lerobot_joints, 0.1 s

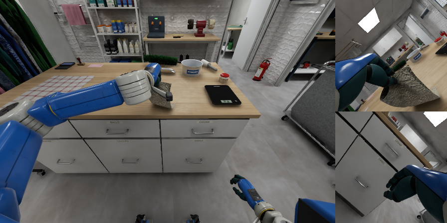R joints -44 52 -13 127 -39 -19 78, 330 -319 637, 42 4 -91, 91 8 42, 10, tips 15 34 124, 21 60 126, 4 60 125. L joints 70 50 -50 127 20 -87 73, 594 42 1042, 60 -7 -79, -79 10 -61, 0, tips 14 -40 125, 20 -54 126, 3 -53 127. Torso joints 484. Base. Head 0 41. Camera 136 -1 1283, 75 0 -66, 0 -100 0
{"right_j1.pos": -44.3, "right_j2.pos": 52.1, "right_j3.pos": -12.6, "right_j4.pos": 127.2, "right_j5.pos": -38.8, "right_j6.pos": -18.9, "right_j7.pos": 78.5, "right_grip.pos": 11, "right_thumb_x.pos": 15.2, "right_thumb_y.pos": 34.2, "right_thumb_z.pos": 124.5, "right_index_x.pos": 20.9, "right_index_y.pos": 59.6, "right_index_z.pos": 125.7, "right_middle_x.pos": 4.4, "right_middle_y.pos": 59.8, "right_middle_z.pos": 125.1, "left_j1.pos": 69.9, "left_j2.pos": 49.7, "left_j3.pos": -50.2, "left_j4.pos": 126.8, "left_j5.pos": 20.2, "left_j6.pos": -86.7, "left_j7.pos": 72.7, "left_grip.pos": 0, "left_thumb_x.pos": 14.1, "left_thumb_y.pos": -40.1, "left_thumb_z.pos": 125.0, "left_index_x.pos": 20.4, "left_index_y.pos": -54.2, "left_index_z.pos": 126.4, "left_middle_x.pos": 2.6, "left_middle_y.pos": -53.2, "left_middle_z.pos": 127.0, "t1.pos": 484.1, "forward.pos": 0.0, "left.pos": 0.0, "turn_left.pos": 0.0, "pan.pos": 0.1, "tilt.pos": 41.2}

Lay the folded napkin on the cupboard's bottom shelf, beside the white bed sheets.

{"right_j1.pos": -44.3, "right_j2.pos": 52.0, "right_j3.pos": -12.6, "right_j4.pos": 127.2, "right_j5.pos": -38.9, "right_j6.pos": -18.9, "right_j7.pos": 78.5, "right_grip.pos": 11, "right_thumb_x.pos": 15.4, "right_thumb_y.pos": 34.2, "right_thumb_z.pos": 124.5, "right_index_x.pos": 20.9, "right_index_y.pos": 59.5, "right_index_z.pos": 125.7, "right_middle_x.pos": 4.4, "right_middle_y.pos": 59.8, "right_middle_z.pos": 125.0, "left_j1.pos": 75.8, "left_j2.pos": 50.4, "left_j3.pos": -44.8, "left_j4.pos": 122.7, "left_j5.pos": 34.6, "left_j6.pos": -89.4, "left_j7.pos": 67.9, "left_grip.pos": 0, "left_thumb_x.pos": 17.4, "left_thumb_y.pos": -61.3, "left_thumb_z.pos": 117.0, "left_index_x.pos": 19.7, "left_index_y.pos": -39.2, "left_index_z.pos": 120.2, "left_middle_x.pos": 5.1, "left_middle_y.pos": -42.8, "left_middle_z.pos": 121.8, "t1.pos": 484.5, "forward.pos": 0.0, "left.pos": -0.2, "turn_left.pos": 0.0, "pan.pos": 0.1, "tilt.pos": 41.2}
